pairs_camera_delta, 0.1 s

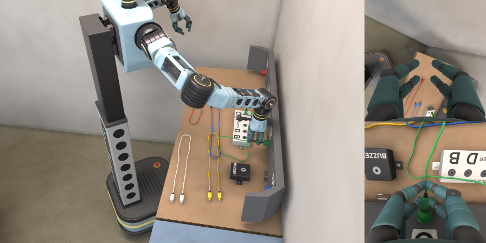R 305 79 1383, -4 75 66, 13 -65 74, 0, tips 19 -3 130, 19 6 131, -19 12 131, -19 -11 130. L 14 -515 1815, 38 56 73, 88 -47 -10, 22, tips 19 19 131, 19 -19 131, -19 -19 131, -19 19 131. Base. Camera 1062, -2 -75 -66

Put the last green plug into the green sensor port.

R: position x=+9 y=+0 z=-2 rotation rx=-0.1 ry=+0.2 rz=-0.2 thumb thumb_x=+0 thumb_y=+33 thumb_z=-29 index index_x=+0 index_y=-48 index_z=-51 middle middle_x=+0 middle_y=-48 middle_z=-46 ring ring_x=+0 ring_y=+47 ring_z=-44 | L: position x=+0 y=+0 z=+1 grip=+1 thumb thumb_x=+0 thumb_y=+0 thumb_z=-1 index index_x=+0 index_y=+0 index_z=+0 middle middle_x=+0 middle_y=+0 middle_z=+0 ring ring_x=+0 ring_y=+0 ring_z=+0 | base forward=+0 left=+0 turn_left=+0.0
